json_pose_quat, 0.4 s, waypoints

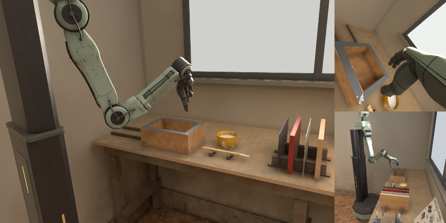R 579 -81 257, 25 2 -97, 70 68 20, 79, tips 19 7 149, 31 106 150, 8 105 150, -13 48 79. Base. Camera -381 -963 580, 66 70 -27, 72 -69 -6
{"arm": {"position": [0.579, -0.081, 0.257], "rotation": [0.110, 0.394, 0.911, 0.060], "gripper": 0.079, "thumb": [0.019, 0.007, 0.149], "index": [0.031, 0.106, 0.150], "middle": [0.008, 0.105, 0.150], "ring": [-0.013, 0.048, 0.079]}, "base": [0.000, 0.000, 0.000]}

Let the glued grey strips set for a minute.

{"arm": {"position": [0.574, -0.080, 0.267], "rotation": [0.120, 0.441, 0.888, 0.061], "middle": [0.008, 0.106, 0.150]}, "base": [0.000, 0.000, 0.001]}
